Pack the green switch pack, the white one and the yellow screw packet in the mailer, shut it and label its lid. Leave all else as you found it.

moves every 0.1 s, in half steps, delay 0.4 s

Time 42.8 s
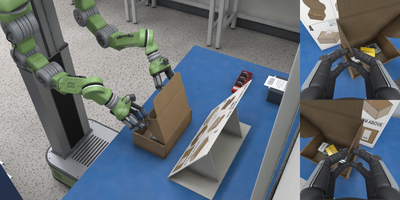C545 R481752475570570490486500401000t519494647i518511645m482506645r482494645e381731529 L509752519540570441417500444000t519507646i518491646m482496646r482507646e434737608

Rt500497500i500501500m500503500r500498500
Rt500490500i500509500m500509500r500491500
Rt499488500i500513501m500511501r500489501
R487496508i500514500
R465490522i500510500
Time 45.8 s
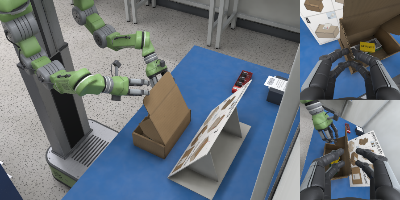C545 R483714484575553540566446447028t518478646i518522646m482522647r482478647e391715512 L507756521540571442417500443000t519507646i518491646m482496646r482507646e432739610

R500500500 Li502514494
R500502500 Li502514495
Li502514495
Li502514495
Li502514495
R501500503 Lt499487493i502517493m500518491r500482491
R515512507503498503500 Lt499485491i502520491m500521488r500480489
R528524512506498508500 Li502520491r500479489
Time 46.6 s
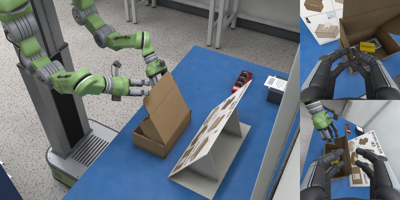C545 R484715484575553540566446447028t518478646i518522646m482522647r482478647e391716512 L507756521540571442417500444000t519507646i518491646m482496646r482507646e432739610

R533530515 Li502520490
R530532517t500502500i500498500m500497500r500503500 Lt500488494i502515494m500516492r500484492
R529532520t500505500i500495500m500495500r500505500 Lt500496498i501505498m500506497r500494497
R525528519m500495500r500505500 Lt500501500i500499500m500499500r500501500
R515518511t500505500i500495500m500495500r500505500 Li500498500m500499500r500501500
Rt500505500i500495500m500495500r500505500 Lt500502500i500498500m500498500r500502500
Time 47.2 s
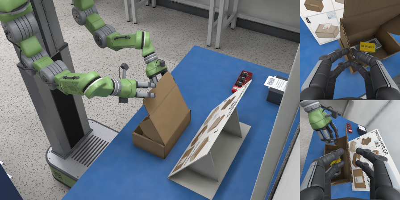C545 R490721487573555542568450446027t518478646i518522646m482521647r482479647e395716512 L507756521540571442418500443000t519507646i518491646m482496646r482507646e432739610

Ri500495500m500495500r500505500 Lt500502500i500498500m500498500r500502500
R497498503t500505500i500501500m500500499r500506500 L493500502t500506500i500495500m500493500r500505500
Rt500505500m500501499r500506500 L474502514t500511500i500488500m500486500r500511500
R497498503r500506500 L456504525498502499500t500511500i500486500m500486500r500511500
Rt500505500r500506500 L448508516493510496500i500488500
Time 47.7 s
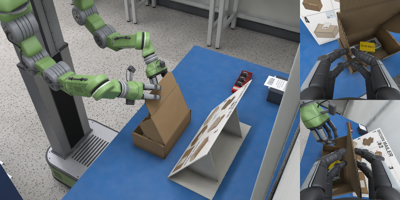C545 R494725489573554542568450446013t518486646i518515647m482515647r482486647e396718513 L506756521539572442417500444005t519509646i518488646m482494646r482510646e432739610

Rt500505500r500505500 L449512500487520494500i500492500
L459516484485526493500t500502500i500500501
Rt500502498i500493498m500494498r500506497 L470516475484530492500i500506500
Rt500506496i500485495m500486495r500512493 L475518475482528492500
R499500502499500497500t500511493i500478490m500478490r500519488 L478520478483524494500
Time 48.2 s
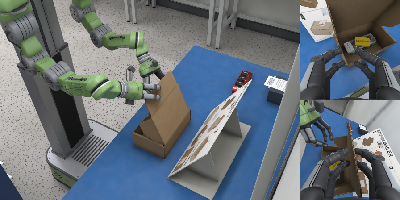C545 R494725490573554542568450446008t518493646i518518647m482517647r482494647e396718513 L496758523536568436413500450033t519521646i518472646m482479646r482521646e425743617

R494502504492498487500t500510494i500480491m500479491r500518489 L485524489489516496500
R487504506483498475500i500482491m500481491 L493524496
R485506507479498470500 L496516501498502499500i500501500
R487508508479498470500t500508496
R487510506478496471500m500483492
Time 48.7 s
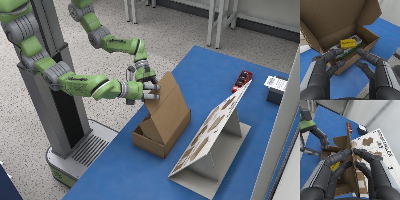C545 R494726490576551540565444449000t518498644i518512645m482512645r482499645e395720514 L490764517524556421404500471029t519522646i518477646m482478646r482521646e422747621

R489514507476496473500
R489516507474496472500 Lm500500501
R487518506474494472500i500480490
R487516506474494472500 L497502501
R487518506474496472500t500506497
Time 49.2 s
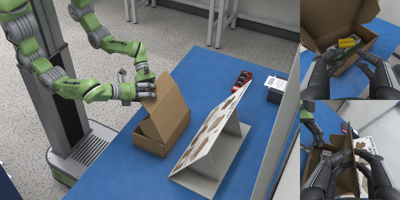C545 R491727491586539533550422462000t518499643i518513645m482511645r482497645e386732521 L489765517524555420404500472028t519522646i518478646m482478646r482521646e422748621

R487518506474496472500m500485493
R489518507474494472500i500480491
R490518505474496472500
R492518506474498472500r500520488
R494520504474500472500r500521488
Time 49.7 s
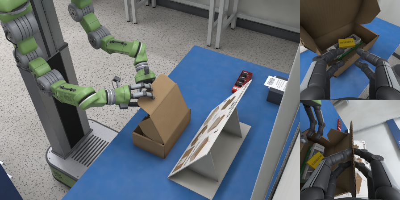C545 R488732493593522529526405486000t518499643i518513645m482510645r482497645e379741527 L489765517524555420404500472028t519522646i518478646m482478647r482521646e422748621

R497522503474500472500
R497524501473500474500 Lm500499500
R497524501473500474500r500522487
R499524502474502472500
R502524501474502472500
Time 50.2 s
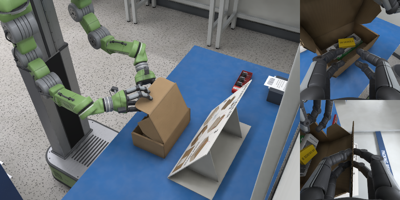C545 R487737494596504527502400509000t518499644i518513645m482510645r482497645e375748531 L489765517524555420404500472028t519522646i518478646m482478647r482521646e422748621

R504526499474502472500
R507528498474504472500t500507496
R509528499476504473500i500482492
R507526498479504476500 L499498504500502500500t500504500i500496500m500495500r500504500
R502514501493502496500 L499484523500508500500t500509500i500491500m500488500r500510500
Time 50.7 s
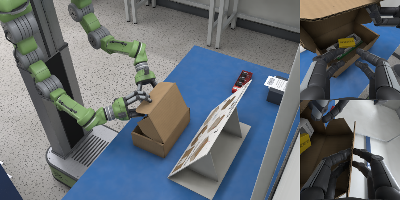C545 R488742493595486527477408532000t518498644i518512645m482511645r482497645e374753532 L489765517524556420404500471028t519522646i518478646m482478646r482521646e422748621

R496502505509500516500 L501470547502516501500t500514500i500486500m500480500r500515500
R490494509518498527500 L517466567502526501500t500514500i500485500m500482500r500515500
R490492509518498527500 L532468579502534501500m500491500
R494498506511498518500 L543470584502540501500m500498500
L548470582503540499500
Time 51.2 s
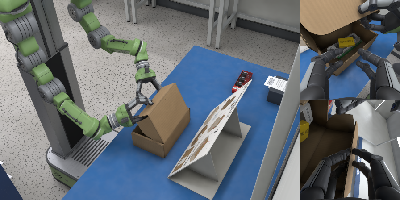C545 R489745492595482526473412538000t518497644i518511645m482512645r482498645e376754531 L489762523517556419402500480048t519533646i518468647m482465647r482532646e422747622

R501506503 L551468574504540499500
R499506502501500503500 L553460560508538501500e598454485
L556444523515530501500
Rt500509495i500484493 L554432478522520499500
L542432438523506500500
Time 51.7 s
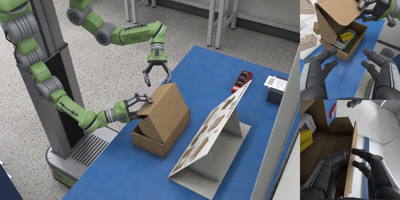C545 R488744493596489526481407532000t518497644i518511644m482512645r482498645e374753532 L499755542491558419401500511063t519540646i518460646m482459647r482539646e436741621

L528440412524494498500
L518448398522486497500
L515450395518484496500
L513452394516484497500
L511456400513486498500
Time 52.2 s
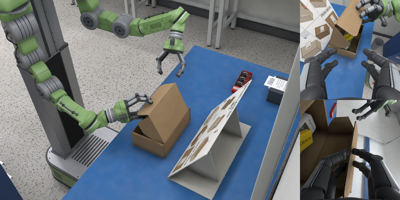C545 R488744493596490526482407532000t518497644i518511645m482512645r482498645e374753532 L512740534480570432403496524063t519540646i518460646m482460647r482539646e459722609

R499504504 L498468425503494503500
L484486459490504509500
L474508502479514512500
L469524528475518512500
L468534506480514510500
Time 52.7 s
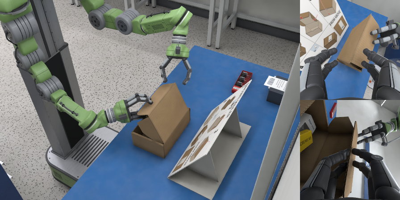C545 R488744493596490526481407532000t518497644i518511645m482512645r482498645e374753532 L515729509486579440401493514063t519540646i518460646m482460647r482539646e466705591

Rt500507496i500488495m500487495r500516490 L472536469488510504500
Rt500502499i500496499m500496499r500506497 L480536459
Rt500499500i500500499m500501501r500499500 L487532470
Rt500498500i500501500m500502500 L493520485
Rt500498500i500501500m500502500r500498500
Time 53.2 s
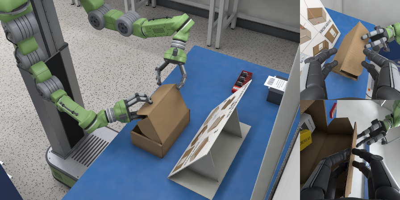C545 R488744493596490526482407531000t518497644i518512645m482512645r482498645e374754532 L507735507471567431405488528063t519540646i518460646m482460647r482539646e464712593

Rt500498500i500502500m500502500r500498500
Rt500493500i500506500m500506500r500492500
Rt500488501i500510501m500509501r500486501 L499500504500500500500r500498501
Rt500489501i500508501r500487501
Rt500493501i500504501m500503501r500491501 Lr500497501
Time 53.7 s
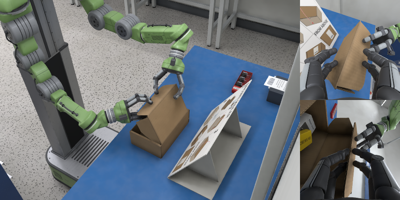C545 R488744493596490526482407531004t518493645i518514645m482515645r482495645e374754533 L506739502471566431405488528063t519540646i518460646m482460647r482541646e464714592

Rt500497501i500500501m500499501r500495501
Ri500498501m500497501 Lr500497500
Rt500499500
R499498502 Lr500497500
hold
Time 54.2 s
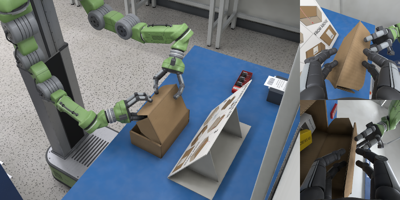C545 R488744493596490526482407531024t518481647i518521646m482521647r482481647e374753532 L506739502471566431405487528063t519540646i518460646m482460647r482541647e464714592

R485502499
R460510495 Lr500496499
R440516490502500501500 L497502503497500497500t500499500i500502500m500502500r500498499
R434514488504500501500 L492502504494502492500t500494500i500508499m500508499r500491499
R443506483511502506500 L489506507493504485500i500510499m500510499r500491499
R455494476521504513500 L487508508489504482500m500508499
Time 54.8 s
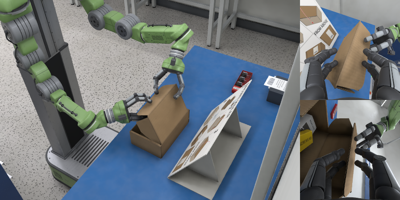C545 R483746492596491526482407531023t518480646i518520647m482520647r482480647e372754534 L506739502471566431405487528063t519540646i518460646m482460647r482541647e464714592

R464484475526504517500 L484512509486504478500t500498500
R472478476527504520500 L481518513483502475500t500501500i500497501m500504500r500499500
R477478475529504520500 L478524514482502473500t500498500i500502500r500497500
R477476473530504519500 L475532517481500470500t500494499i500507499m500511499r500492499
R477478475530504519500 L473538518481500470500t500489498i500515497m500522497r500485498
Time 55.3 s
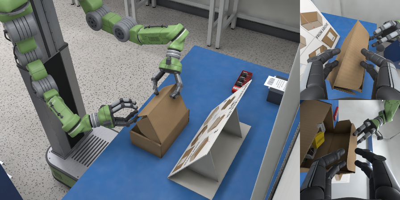C545 R471746487597496522491402518023t518480646i518520647m482520647r482480647e367754537 L504740503477564426405502531048t519534646i518469646m482461646r482535646e459721595

R477480475529506520500 L470544519482500473500t500486497i500523494m500530495r500479495
R479480474529506520500 L470552519484500473500t500505501i500498501m500511500r500502501
R479478474529504520500 L473544516480500472500m500505501r500508502
R477476473529504520500 L478532516480500472500r500512503
R476478473530506519500 L478534514481500475500r500508502
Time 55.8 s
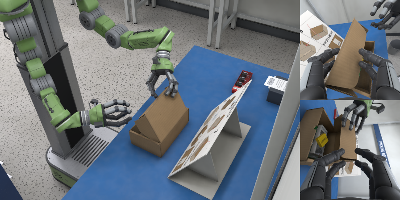C545 R465741479598508519510401491023t518480646i518520647m482520647r482480647e367750534 L499745506494554416410534529032t519524644i518475645m482463646r482527645e446737605

R477478473528506518500 L482534511484500478500r500504501
R477478473527504520500 L484532509486500480500r500501500
R484482480522504516500 L486528510491500489500t500505501i500495500m500499500r500504500
R492490491512502508500 L486524510501500503500t500505500r500503499
L487518508510500514500t500506500i500494499m500496499r500504499
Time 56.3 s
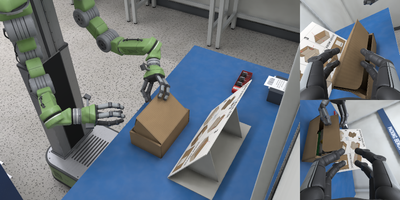C545 R459736472596521518526410465023t518480646i518520647m482520647r482480647e368745528 L493755510505539408422558521050t519533646i518467647m482465647r482538648e432749615

R499498502 L487514508515500524500i500496500m500498499r500502499
L486516510519500530500r500499500
L488518511521500532500
L490524509516500527500
L494524506511500517500m500504500
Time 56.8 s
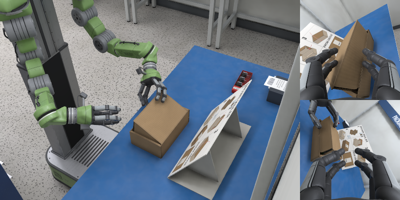C545 R457734469595526519532417455023t518480646i518520647m482520647r482480647e369742524 L489760512502543410418552523063t519540647i518460647m482457646r482543647e430750617

L494524504506500508500m500505500
L494524504504500506500m500505500
L496522505m500506500
Lm500507500
L496494505m500507500
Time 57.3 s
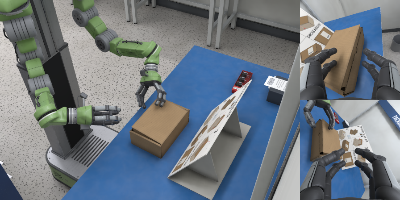C545 R457734469595526519532416455023t518480646i518520647m482520647r482480647e369743524 L488766513494552415411535528064t519540647i518460647m482456646r482541647e432748615

L492474506m500507500
L489460507m500503500
L489454509m500498500
L491466508m500497500
Lm500497500
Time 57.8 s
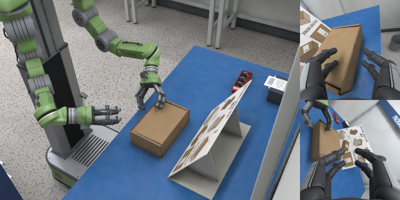C545 R457734469595526519532416455023t518480646i518520647m482520647r482480647e369743524 L487767514494554416410533528064t519540647i518460647m482462647r482541647e432748615

Lm500498500
L499498502
hold
L505472498501500503500t500494500i500506500m500506500r500494500
R497498503 L513430486502502505500t500489500i500511500m500512500r500489500
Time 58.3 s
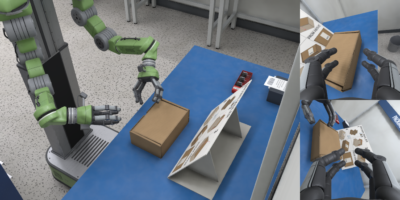C545 R457734469595526519532416455023t518480646i518520647m482520647r482480647e369743524 L485760515494554416410533528064t519540647i518460647m482460647r482541647e431747615

L520398477504502506500t500488500i500512500m500512500r500488500
L524390474504502506500t500488500i500512500m500512500r500488500
L524390474504502506500t500498499i500504499m500503499r500497499
L523390476506502506500t500493498i500511497m500511497r500489497
L523388476506502506500t500496500i500504500m500504500r500496500
